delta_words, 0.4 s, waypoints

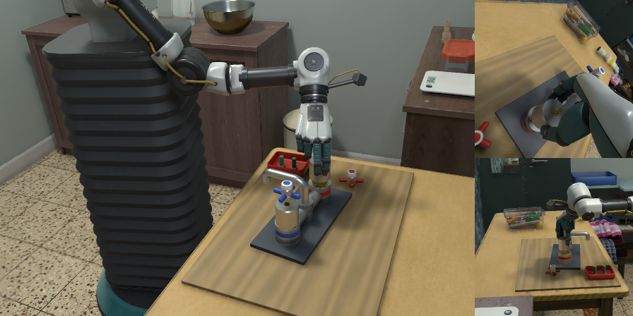R 152 568 938, 0 100 1, -11 1 -99, 41, tips 14 17 124, 23 73 126, 6 73 126, -10 42 56, -22 41 51. Base. Camera 682, -3 50 87, 100 7 0

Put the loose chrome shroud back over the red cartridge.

R down 10 away 1 close 15t501515497i499493499m500492498r500500501l501499501 B500500500
